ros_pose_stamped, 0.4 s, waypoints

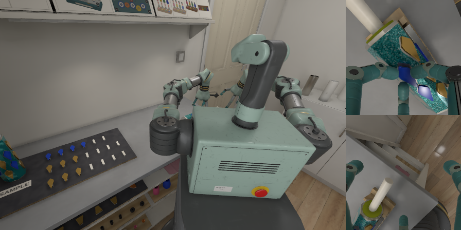R 725 -210 137, 29 24 -93, -71 -59 -37, 138, tips 0 -77 146, 66 39 147, -66 39 146. L 613 10 111, 0 0 -100, -86 -52 0, 20, tips 0 21 133, 15 -8 133, -15 -8 132. Base. Camera -335 196 659, 84 0 -54, 3 -100 5
right_pose: {position: {x: 0.7246, y: -0.2104, z: 0.1369}, orientation: {x: -0.889, y: 0.417, z: -0.081, w: 0.172}}
right_gripper: {position: 0.1379}
right_thumb: {thumb_x: 0.0000, thumb_y: -0.0769, thumb_z: 0.1464}
right_index: {index_x: 0.0664, index_y: 0.0390, index_z: 0.1468}
right_middle: {middle_x: -0.0664, middle_y: 0.0390, middle_z: 0.1464}
left_pose: {position: {x: 0.6125, y: 0.0097, z: 0.1114}, orientation: {x: -0.871, y: 0.491, z: 0.001, w: 0.001}}
left_gripper: {position: 0.0204}
left_thumb: {thumb_x: 0.0000, thumb_y: 0.0206, thumb_z: 0.1327}
left_index: {index_x: 0.0147, index_y: -0.0083, index_z: 0.1326}
left_middle: {middle_x: -0.0151, middle_y: -0.0084, middle_z: 0.1325}
base: {forward: 0.0000, left: 0.0000, turn_left: 0.000}

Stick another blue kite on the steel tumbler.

right_pose: {position: {x: 0.7247, y: -0.2104, z: 0.1368}, orientation: {x: -0.889, y: 0.417, z: -0.081, w: 0.172}}
right_thumb: {thumb_x: 0.0000, thumb_y: -0.0769, thumb_z: 0.1465}
right_index: {index_x: 0.0670, index_y: 0.0395, index_z: 0.1470}
right_middle: {middle_x: -0.0665, middle_y: 0.0389, middle_z: 0.1464}
left_pose: {position: {x: 0.6115, y: 0.0104, z: 0.0985}, orientation: {x: -0.873, y: 0.488, z: 0.002, w: 0.001}}
left_gripper: {position: 0.0057}
left_thumb: {thumb_x: 0.0000, thumb_y: 0.0136, thumb_z: 0.1282}
left_index: {index_x: 0.0121, index_y: -0.0025, index_z: 0.1295}
left_middle: {middle_x: -0.0139, middle_y: -0.0046, middle_z: 0.1310}
base: {forward: 0.0002, left: 0.0001, turn_left: 0.000}
